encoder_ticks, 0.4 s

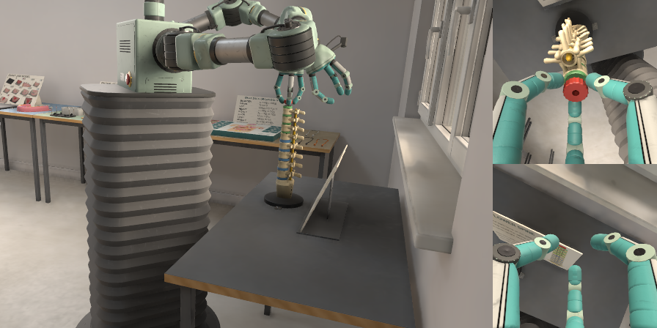R joints 95 74 -73 133 113 -127 -123, 452 -410 436, 52 -29 -80, -69 -69 -20, 44, tips 0 -30 146, 26 15 147, -26 15 146. L joints 119 -8 -118 74 153 -85 151, 485 -106 383, -1 0 -100, -53 -85 0, 31, tips 0 23 146, 20 -12 147, -20 -12 147. Torso joints 447. Base. Camera -354 -1344 523, 47 85 -25, 88 -47 5
3123,2885,1215,3558,3336,599,643,44,0,-30,146,26,15,147,-26,15,146,3404,1952,703,2889,3794,1086,3765,31,0,23,146,20,-12,147,-20,-12,147,447,0,0,2048

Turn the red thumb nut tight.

3123,2884,1215,3557,3336,598,643,44,0,-30,146,26,15,147,-25,14,147,3379,1967,745,2894,3756,1059,3640,25,0,23,146,15,-9,147,-19,-12,147,447,0,0,2048
